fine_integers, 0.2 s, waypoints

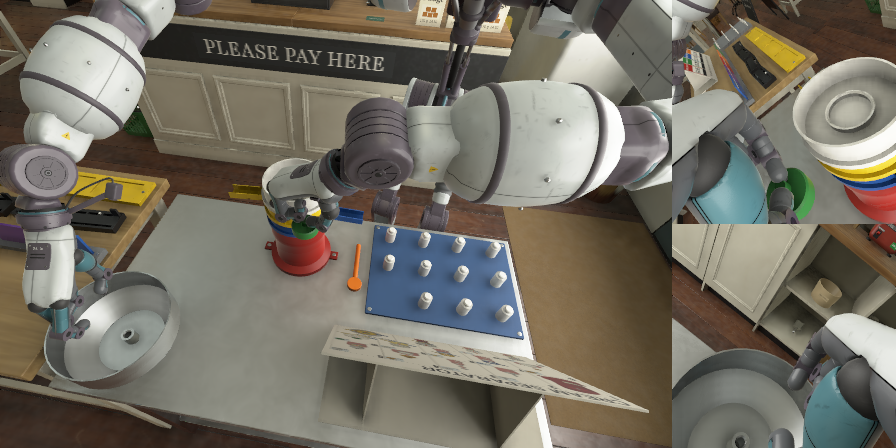R 931 -462 148, 0 1 -100, 93 37 0, 27, tips 24 26 134, 24 93 138, 8 54 93. L 680 -160 251, 1 0 -100, -6 100 0, 1, tips 24 -42 133, 27 -70 136, 9 -56 78. Camera 1017 26 712, -60 -22 -77, -37 93 3
93128,-46177,14823,-17578,-25988,-118,2705,2373,2634,13383,2393,9344,13757,816,5413,9263,68039,-15953,25068,-868,31324,-75,51,2416,-4220,13316,2708,-7019,13558,868,-5603,7824

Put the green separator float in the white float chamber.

93135,-46198,14854,-17387,-26096,-120,2665,2422,2542,13376,2437,9139,13550,814,5411,9254,66336,-17257,29308,-93,31407,-8,0,2529,-4888,13003,2831,-6226,13153,871,-5606,7814
